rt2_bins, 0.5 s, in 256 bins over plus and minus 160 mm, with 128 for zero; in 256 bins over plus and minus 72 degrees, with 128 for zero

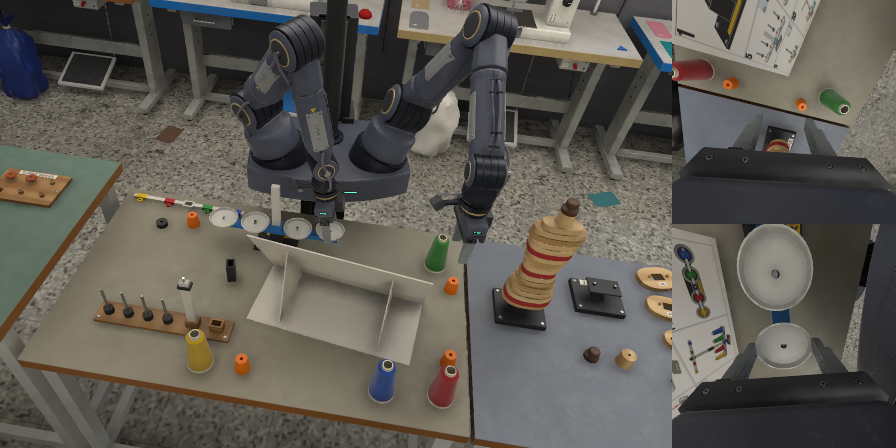R 260 5 91, 2 14 -99, -98 18 0, 79. L 458 297 237, 0 0 -100, -100 0 0, 60. Base. Camera 1268 -72 1099, -71 7 -70, 3 100 6

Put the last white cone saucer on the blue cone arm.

0 128 128 120 128 128 128 91 128 128 128 128 128 128 117 128 128 128
